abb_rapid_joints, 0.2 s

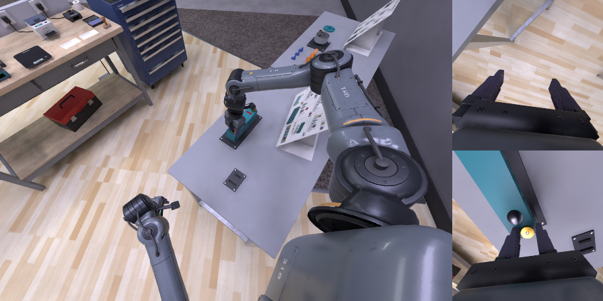R joints 69 72 -92 88 -68 -6 36, 417 -504 94, 0 0 -100, -94 35 0, 34. L joints 15 -9 -31 84 15 -101 52, 464 -9 62, -1 -5 -100, -56 83 -3, 94. Torso joints 548. Base. Camera 193 -55 813, 24 -40 -88, -86 -52 0
T_ROB_R: MoveAbsJ [68.8,72.3,-92.2,88.4,-67.6,-5.7,35.8], vmax, fine, tool0;
T_ROB_R: g_MoveTo 34.1;
T_ROB_L: MoveAbsJ [15.3,-9.2,-31.3,83.8,15.0,-101.1,51.7], vmax, fine, tool0;
T_ROB_L: g_MoveTo 94.0;
Set_torso [548.4];
Set_base [0.0,0.0,0.0];

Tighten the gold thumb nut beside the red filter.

T_ROB_R: MoveAbsJ [70.6,72.4,-94.5,88.8,-67.1,-5.5,7.8], vmax, fine, tool0;
Set_base [0.0,0.2,0.0];
